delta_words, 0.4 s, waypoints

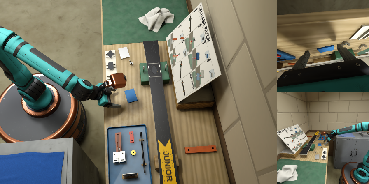R -120 1208 581, 64 75 18, -27 0 96, 92. Base. Camera 1247, 0 89 45, 100 0 0

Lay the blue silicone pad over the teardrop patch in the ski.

R right 53 up 10 away 21 ccw 1 tipright 1 B500500500
